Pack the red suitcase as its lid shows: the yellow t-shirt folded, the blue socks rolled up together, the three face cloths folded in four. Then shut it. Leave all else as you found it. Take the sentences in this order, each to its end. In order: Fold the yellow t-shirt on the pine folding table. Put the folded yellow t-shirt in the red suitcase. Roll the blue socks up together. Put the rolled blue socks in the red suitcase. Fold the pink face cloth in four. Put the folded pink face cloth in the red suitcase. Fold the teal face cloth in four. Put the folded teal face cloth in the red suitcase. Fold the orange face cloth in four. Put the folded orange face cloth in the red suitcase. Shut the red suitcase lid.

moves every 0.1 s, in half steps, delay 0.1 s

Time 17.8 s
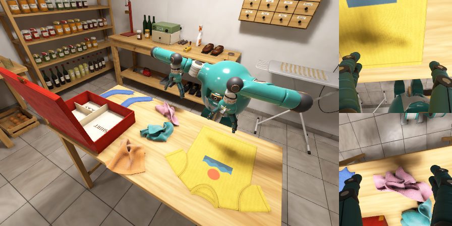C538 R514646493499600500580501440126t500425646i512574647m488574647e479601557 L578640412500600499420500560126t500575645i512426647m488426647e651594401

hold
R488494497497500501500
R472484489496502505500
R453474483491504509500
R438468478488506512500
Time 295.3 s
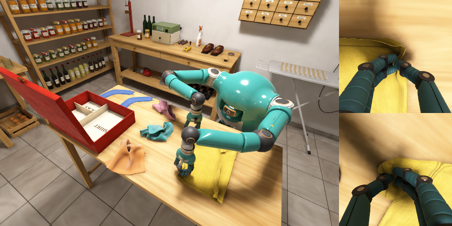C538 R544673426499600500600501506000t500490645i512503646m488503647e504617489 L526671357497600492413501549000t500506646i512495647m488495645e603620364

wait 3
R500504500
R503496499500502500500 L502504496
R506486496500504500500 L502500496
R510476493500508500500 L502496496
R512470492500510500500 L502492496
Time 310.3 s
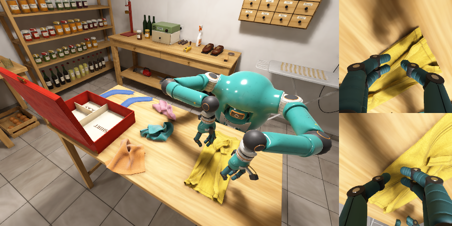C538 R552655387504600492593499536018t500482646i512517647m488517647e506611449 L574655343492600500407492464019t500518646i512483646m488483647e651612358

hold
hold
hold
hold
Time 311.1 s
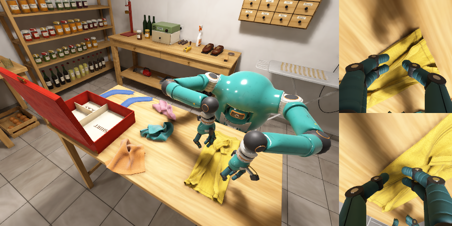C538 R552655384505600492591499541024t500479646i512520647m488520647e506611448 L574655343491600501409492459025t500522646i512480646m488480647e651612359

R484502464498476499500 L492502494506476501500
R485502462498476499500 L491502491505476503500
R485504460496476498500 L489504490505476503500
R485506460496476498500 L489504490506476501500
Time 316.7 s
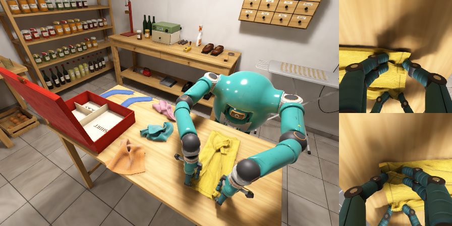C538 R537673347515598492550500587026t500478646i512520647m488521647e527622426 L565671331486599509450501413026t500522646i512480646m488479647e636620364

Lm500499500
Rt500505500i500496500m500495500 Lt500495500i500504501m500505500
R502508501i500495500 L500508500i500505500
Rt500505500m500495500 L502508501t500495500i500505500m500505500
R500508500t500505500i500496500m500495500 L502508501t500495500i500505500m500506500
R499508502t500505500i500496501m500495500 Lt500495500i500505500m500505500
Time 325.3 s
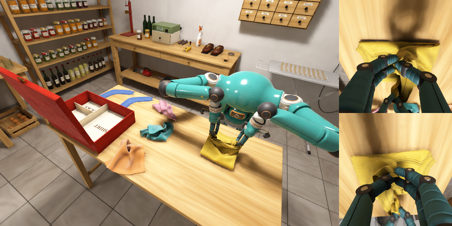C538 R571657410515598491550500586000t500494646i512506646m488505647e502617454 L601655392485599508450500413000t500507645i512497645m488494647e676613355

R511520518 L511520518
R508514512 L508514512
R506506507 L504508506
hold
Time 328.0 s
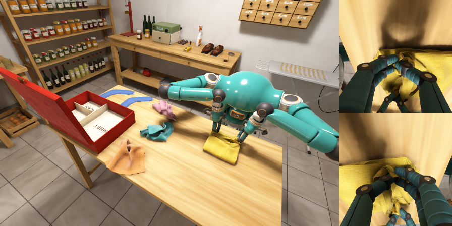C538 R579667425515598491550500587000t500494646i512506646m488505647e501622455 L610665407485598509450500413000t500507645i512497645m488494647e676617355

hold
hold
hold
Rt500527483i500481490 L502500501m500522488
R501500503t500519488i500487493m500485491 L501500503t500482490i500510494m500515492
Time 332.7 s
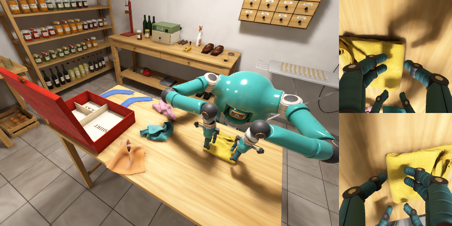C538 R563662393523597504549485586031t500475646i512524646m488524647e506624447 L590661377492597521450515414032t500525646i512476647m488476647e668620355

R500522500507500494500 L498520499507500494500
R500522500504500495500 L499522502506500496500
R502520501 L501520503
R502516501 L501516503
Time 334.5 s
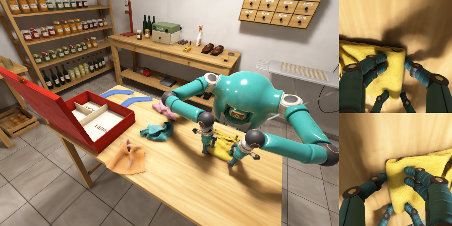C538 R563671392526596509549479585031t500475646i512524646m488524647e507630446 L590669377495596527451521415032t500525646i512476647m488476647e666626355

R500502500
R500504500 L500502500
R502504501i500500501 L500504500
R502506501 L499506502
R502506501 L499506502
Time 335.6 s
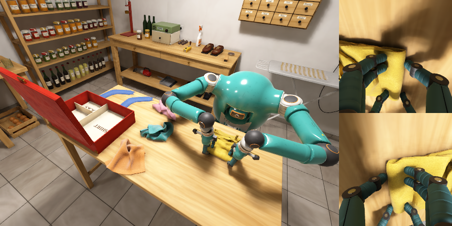C538 R564672392525596509549479585031t500476645i512524647m488524647e507630446 L590670377495596527451521415032t500525645i512476646m488476647e666626355

hold
Rt500499501m500499500 Lt500499500m500501500
Rt500503501i500496501m500495500 L501504503t500495500i500504500m500505500
R501504503t500504501
R503504504t500504500i500495500m500495500 L503504504t500495500i500504500m500505500
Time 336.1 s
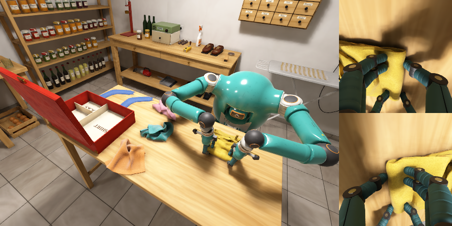C538 R564672393525596509548480585026t500478646i512522647m488521647e506630446 L590671378495596527451521415026t500522645i512478646m488479647e666627355

R503504504t500505500i500494500m500494500 L503502504t500495500i500504500m500505500
R503504504t500505500i500494500m500494500 L503502504t500495500i500504500m500505500
R503504504t500505500i500494500m500494500 L503504504t500495500i500504500m500506500
R503504504t500505500i500494500m500494500 L502504505t500495500i500504500m500506499
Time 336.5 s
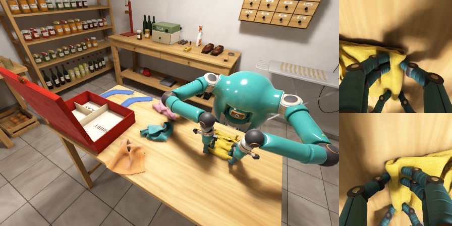C538 R564672393525596509548479585018t500482646i512518647m488516647e506630446 L591671378496596527451521415017t500517645i512482646m488484647e667626355

R501504503t500506500i500493500m500494500 Lt500495500i500504500m500506499
R501504503i500493499m500493499 L501504503t500495500i500504501m500506500
R503504504t500506499i500497499m500493499 L503504504t500494500
R503506504t500502499m500493499 L503504504t500494499i500505500m500506499
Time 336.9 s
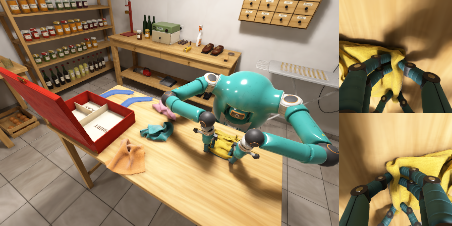C538 R565672394525596509548479585009t500487646i512515647m488510647e506630447 L591670379495596527451521415009t500513646i512485647m488489647e667626355

R502506505m500493499 L502504505t500499499i500506500m500507499
R500504504m500493499 L502504505m500507499
R501504503m500492499 L502504505i500506500m500507499
R503504504t500503499m500496498 Lt500497499i500506500m500507499
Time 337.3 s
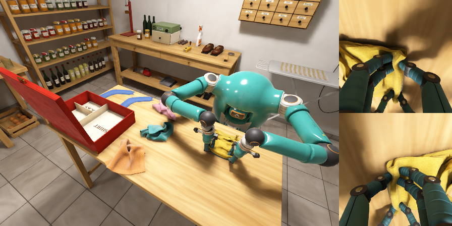C538 R565672395525596509548479585008t500486646i512514647m488507648e506630447 L592670380495596527451521415008t500515647i512488647m488492648e667626355

R502504505t500514494i500491496m500489494 L503504504t500497499i500506500m500507499
Rt500524488i500483493m500482490 Lt500490496i500506497m500507496
Rt500528485i500480491m500477488 L501506503t500479491i500514493m500515492
R500506500 Lt500470484i500520489m500521487
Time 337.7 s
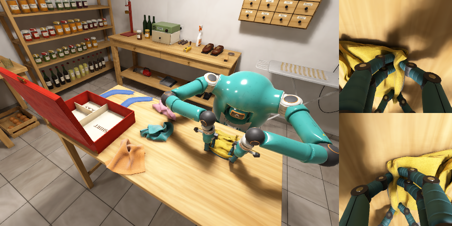C538 R565672395525596509548479585003t500488645i512510645m488506647e506630447 L592670380495596527451521415002t500513646i512492646m488496647e668626355

Rt500526485 Lt500471484i500521490m500522488
Li500519491
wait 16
R501494503 L502494501497500501500
R502484505497502501500 L503482504
R505472509496502503500 L504472506497498501500
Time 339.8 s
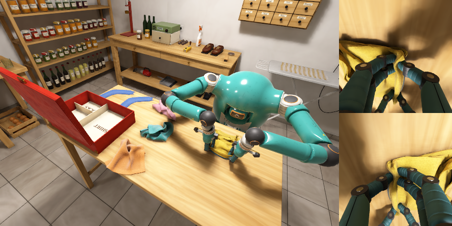C538 R566671395525596509548479585002t500489645i512510645m488507647e506630447 L592670381495596526451520415000t500511645i512494645m488496647e668626355

R505464509496502503500m500477487 L503464508496498503500
R507462510496500505500 L507462510494500504500
R506462511494500504500 L508462511494500504500
R508464515494500504500 L508462512494500504500
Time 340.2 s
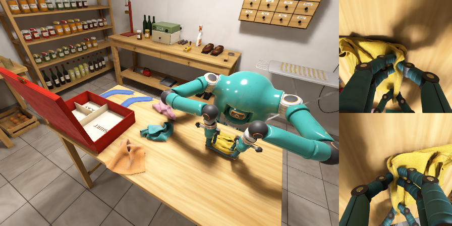C538 R567664397523597505549484585002t500488645i512509645m488507647e505626448 L593662382493597522451516414000t500511645i512494646m488496647e669621355

R508464517494500504500 L508464515494500504500
R509464518494500504500 L510466516494500504500
R511464518494500504500 L511466518494500504500
R510466520494500504500 L511464518494500504500
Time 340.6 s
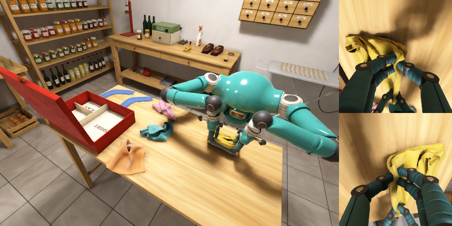C538 R568657400521598501550489586002t500488645i512509645m488506647e505622448 L595655385490598518451511414000t500511645i512494645m488496647e670617355

R509466519494500504500 L511464518492500503500t500474485
R510466520494500504500 L513466519492500503500
R512466521494500504500 L513466519494500504500
R511466523494500504500 L514468522494500504500
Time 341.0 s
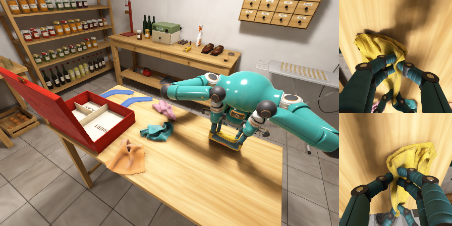C538 R571649404518598496550494586002t500488645i512509645m488506647e505618449 L597647389487598512451505413000t500511645i512494645m488496647e671612355

R512468526494500504500e499470506 L513468524494500504500
R512468526494500504500 L515468525494500504500
R513468524493500506500 L515466525494500504500
R513468524494500504500 L514466522495500502500
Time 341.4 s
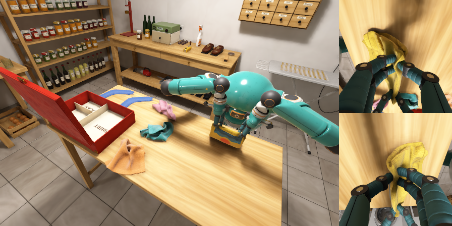C538 R573642409515598491550500587002t500488645i512509645m488506647e505612450 L600640394484598508451499413000t500511645i512495645m488496647e671608356

R512466521494500504500 L511466518495500502500
R508466515494500504500 L508466515494500504500
R506466511494500504500e504460511 L507466510494500504500
R502464505494500504500e503452517 L505464504494500504500
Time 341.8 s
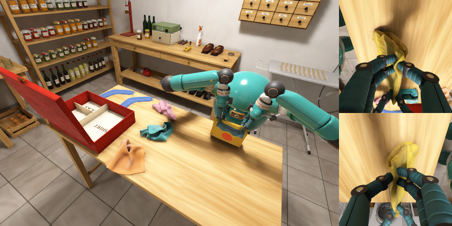C538 R576635414512598486550506586002t500488645i512509645m488506647e506606449 L602633398482598503451494413000t500511645i512495645m488496647e671602357

R499460502494500504500e505458513 L500460500494500504500
R499458497495500502500 L499458497494500504500
R497458496495500502500 L498458495495500502500
R498458495494500504500e509466509 L496458494495500502500e503462512
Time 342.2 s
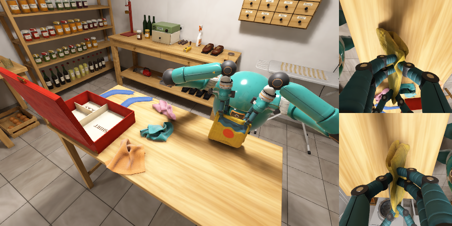C538 R576626414509598482550511586002t500488645i512509645m488506647e507597452 L603624399479598499451488414000t500511645i512495645m488496647e671597359

R496460494494500504500e508458517 L496460494494500504500e512454517
R494464493494500504500e507466514 L495464491494500504500e511464514
R493470490494500504500 L494472489494500504500
R490476484494502504500 L492476485494500504500
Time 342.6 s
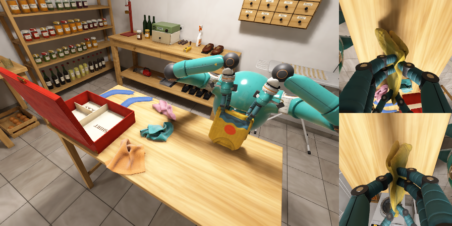C538 R575617412507597477549517585002t500488645i512509645m488506647e509590454 L602615397477597494451483414000t500511645i512495645m488496647e672588362

R489476482e505480509 L490476480494500504500
R485478475495500502500e504476515 L486478474495500502500e503484508
R483480470494500504500e502484510 L483482470495500502500e509480509
R478484466494500504500 L479484464494500504500e504486506
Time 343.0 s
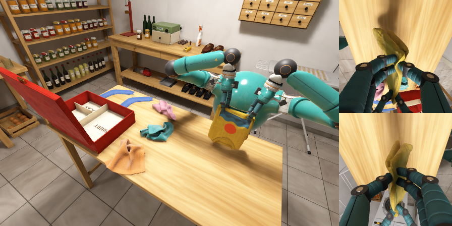C538 R573613408505596474549520585002t500488645i512509645m488506647e510586456 L599611393475596491451479415000t500511645i512495645m488496647e672586363

R477486463494500504500 L478486461494500504500
R479492468 L482490467496500503500
R486496478497500501500 L487494476496500503500
R492498488497500501500 L494498489
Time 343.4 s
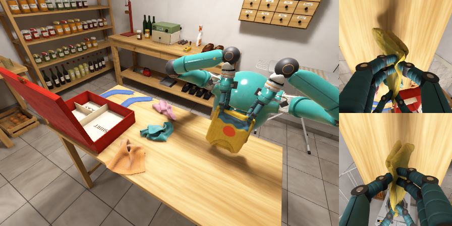C538 R568610401503596471549524584002t500488645i512509645m488506647e511586455 L595608385473595487452475416000t500511645i512495645m488496647e672585363

hold
R500498500 L500500500
hold
hold
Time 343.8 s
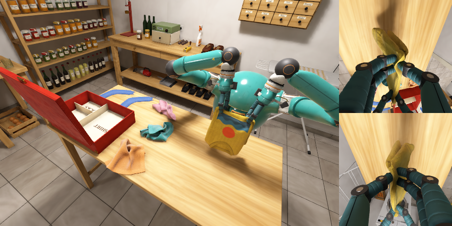C538 R567609399502595470548525584002t500488645i512509645m488506647e511586455 L594608384472595486452474416000t500511645i512495645m488496647e671585363

hold
hold
hold
hold
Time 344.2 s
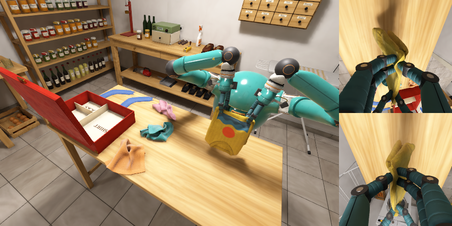C538 R567609399502595470548526584002t500488645i512509645m488506647e511586455 L594608384472595486452474416000t500511645i512495645m488496647e671585363

hold
hold
hold
hold
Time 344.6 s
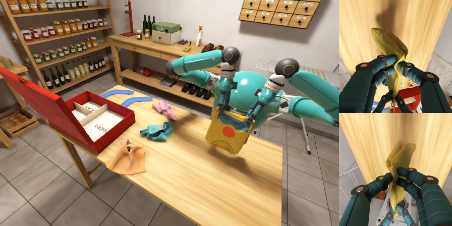C538 R567609399502595470548526584002t500488645i512509645m488506647e511586455 L594608384472595486452474416000t500511645i512495645m488496647e671585363

hold
hold
hold
hold
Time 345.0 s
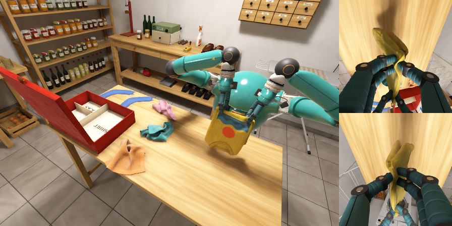C538 R567609399502595470548526584002t500488645i512509645m488506647e511586455 L594608384472595486452474416000t500511645i512495645m488496647e671585363

hold
hold
hold
hold
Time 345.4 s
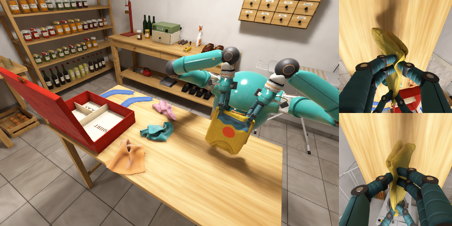C538 R567609399502595470548526584002t500488645i512509645m488506647e511586455 L594608384472595486452474416000t500511645i512495645m488496647e671585363

hold
hold
hold
hold
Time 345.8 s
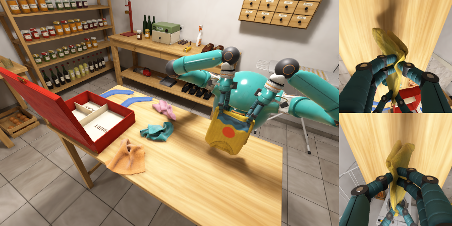C538 R567609399502595470548526584002t500488645i512509645m488506647e511586455 L594608384472595486452474416000t500511645i512495645m488496647e671585363

hold
hold
hold
hold
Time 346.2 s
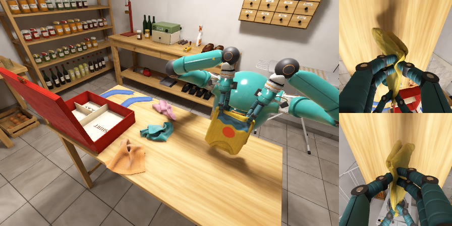C538 R567609399502595470548526584002t500488645i512509645m488506647e511586455 L594608384472595486452474416000t500511645i512495645m488496647e671585363

hold
hold
hold
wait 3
R498494495497500501500 L498494495e495506502
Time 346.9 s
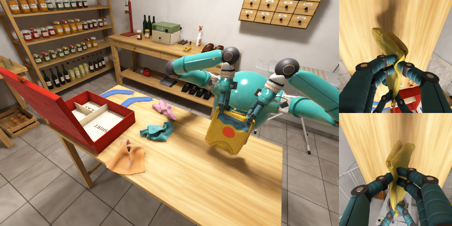C538 R567609399502595470548526584002t500488645i512509645m488506647e511586455 L594608384472595486452474416000t500511645i512495645m488496647e671585363

R493488490496500503500e506492507 L494488489497500501500
R492482485495500502500e506482511 L492482485494500504500
R491476482492500503500e506478511 L489476482491500505500
R489480482494500504500e506490501 L489480482494500504500
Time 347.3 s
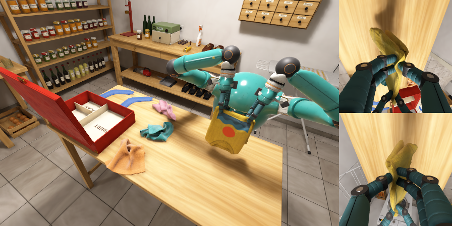C538 R566606397501594467548529583002t500488645i512509645m488506647e512584456 L593605381471594484452471417000t500511645i512495645m488496647e670584364

R488482479494502504500 L488482479494500504500
R488482479493500506500 L488482479494498504500
R488482479493500506500 L488482479492498503500
R488482479492500503500 L488482479492500503500
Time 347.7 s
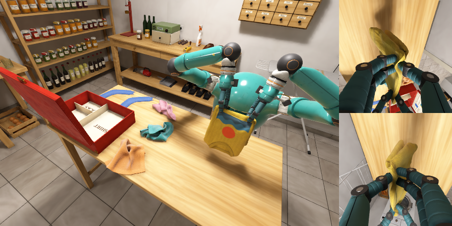C538 R564603393498593463547533582002t500488645i512509645m488506647e513583455 L590601377469593480453467418000t500511645i512495645m488496647e669584365

R488484479492500503500 L486482478493500506500
R488484479494500504500m500478488 L487484476493500506500
R489486477494500504500 L489486477494500504500
R487486476494500504500 L488486479494500504500
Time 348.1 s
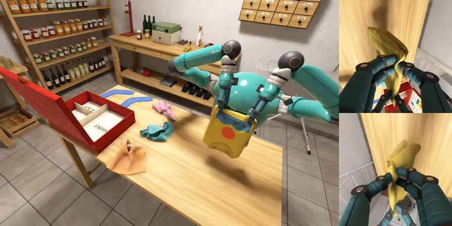C538 R561599388496591459546538580002t500488645i512509645m488506647e514582454 L587597372466591475454461420000t500511645i512495645m488496647e668583365

R486486478494502504500 L487488476494500504500
R486486478492500503500 L487488476494500504500
R487488476492500503500 L487488476494500504500
R485490475494500504500 L485488475494500504500
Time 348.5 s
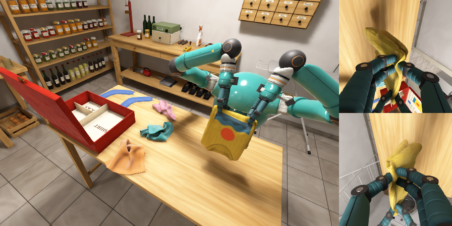C538 R558596383494589454545543578002t500488645i512509645m488506647e515582453 L585594367464589472455457422000t500511645i512495645m488496647e667582366

R485490475493500506500 L485490475492500503500
R485490475494500504500 L487490476492500503500
R485490475494500504500e504494500 L488490474494500504500
R485490475494500504500 L486490474494500504500
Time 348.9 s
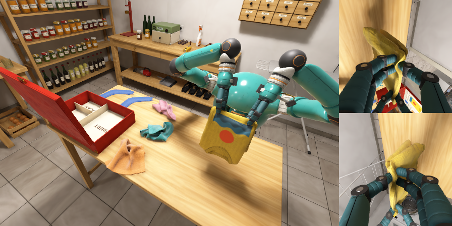C538 R555594377491587451544548576002t500488645i512509645m488506647e516582452 L582592362462587467456452424000t500511645i512495645m488496647e665582366

R485490475494502504500 L486492474494500504500
R488494479495502502500 L488494479496500505500
R492498485495500502500 L492496485496500503500
R494498493 L496498494
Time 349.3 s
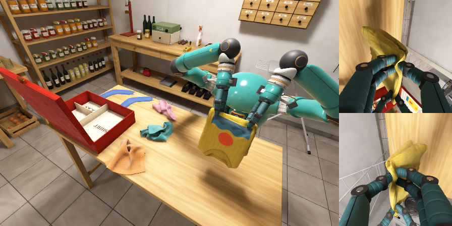C538 R552592372489584447543552574002t500488645i512508645m488506647e517581451 L579590357460584464457448426000t500511645i512495645m488496647e664582366

hold
L500500500
hold
hold
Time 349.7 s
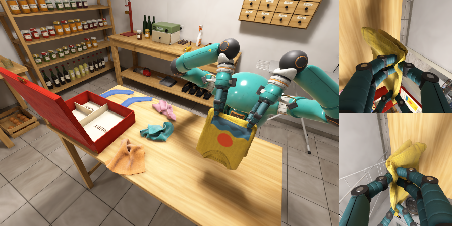C538 R551592371489584446543553573002t500488645i512508645m488506647e517582451 L578590356459584464457447427000t500511645i512495645m488496647e663582366

hold
hold
B500498500
B500495500
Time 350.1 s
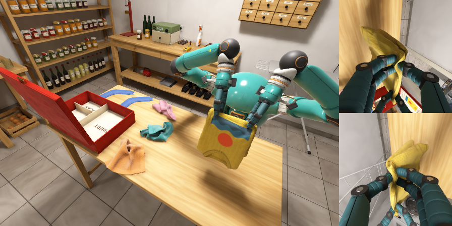C538 R551592371489584446543553573002t500488645i512508645m488506647e517582451 L578590356459584464457447427000t500511645i512495645m488496647e663582366

B500492500
B500490500
B500489500
B500487500
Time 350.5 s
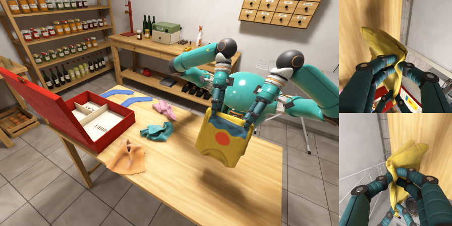C538 R548592373489584446543553573002t500488645i512508645m488506647e513581453 L575590358459584464457447427000t500511645i512495645m488496647e660582368

B500485500
B500483500
B500481499
B500478499
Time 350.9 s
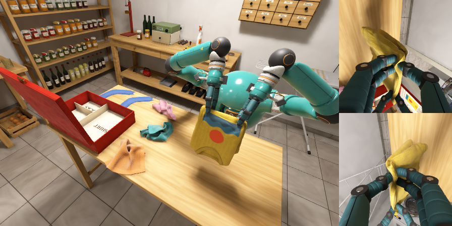C538 R542592376489584446543553573002t500488645i512508645m488506647e507582457 L569590361459584464457447427000t500511645i512495645m488496647e653582372

B500476500
B500475500
B500474500
B500472500
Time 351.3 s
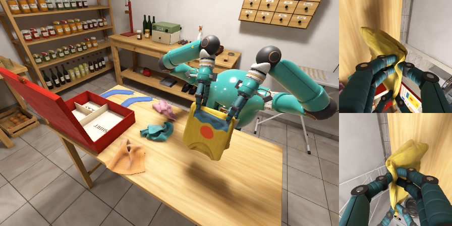C538 R534592381489584446543553573002t500488645i512508645m488506647e500582461 L561590365459584464457447427000t500511645i512495645m488496647e646582376

B500470500
B500469499
B500468499
B500466499
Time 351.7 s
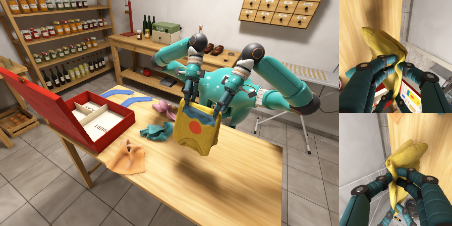C538 R523592387489584446543553573002t500488645i512508645m488506647e489582467 L550590372459584464457447427000t500511645i512495645m488496647e635582382

B500465500
B500464500
B500463500
B500462499
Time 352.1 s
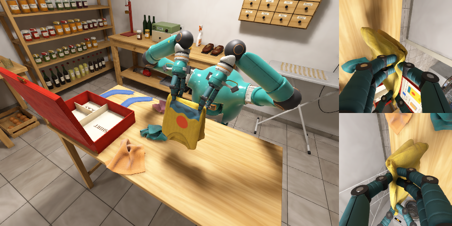C538 R508592395489584446543553573002t500488645i512508645m488506647e472582476 L535590380459584464457447427000t500511645i512495645m488496647e618582391

B500461499
B500460499
B500460500
B500460500
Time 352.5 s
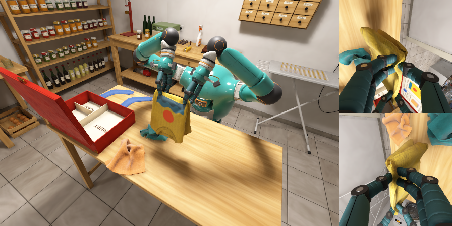C538 R495592403489584446543553573002t500488645i512508645m488506647e461582483 L522590387459584464457447427000t500511645i512495645m488496647e607582397

B500460500
B500459499
B500459499
B500459499
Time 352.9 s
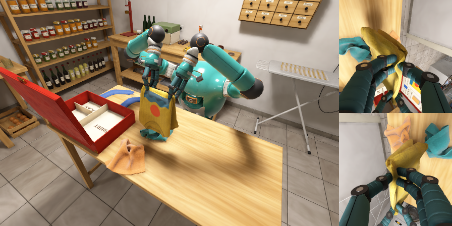C538 R480592411488584446543553573002t500488645i512508645m488506647e446582492 L507590396459584464457447427000t500511645i512495645m488496647e592582406

B500459500
B500459500
B500460500
B500460499
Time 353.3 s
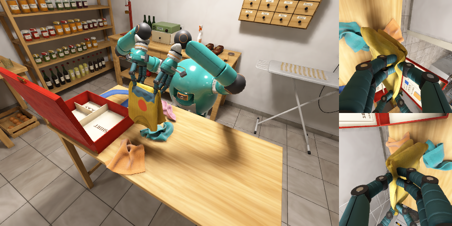C538 R464592420488584446543553573002t500488645i512508645m488506647e430582501 L491590405459584464457447427000t500511645i512495645m488496647e576582415

B500461499
B500462499
B499463500
B499463500
